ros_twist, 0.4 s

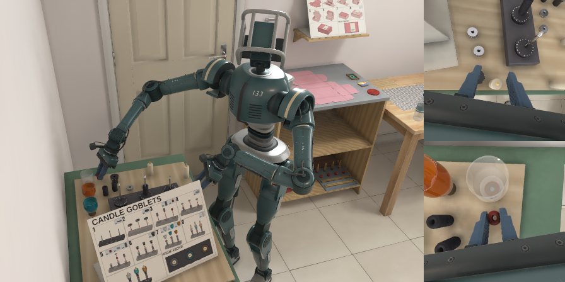R 619 -417 895, 48 -13 -87, -24 -97 2, 20. L 438 25 986, 46 -40 -79, -65 -76 1, 45. Base. Camera 1420 933 2115, -63 -54 -56, -67 75 3

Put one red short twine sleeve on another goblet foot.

right_twist: {linear: {x: -0.024, y: 0.127, z: 0.134}, angular: {x: 0.02, y: -0.01, z: 0.45}}
right_gripper: {position: 0.011}
left_twist: {linear: {x: 0.000, y: 0.000, z: 0.000}, angular: {x: 0.00, y: 0.00, z: 0.00}}
left_gripper: {position: 0.045}
cmd_vel: {linear: {x: 0.000, y: 0.000}, angular: {z: 0.000}}
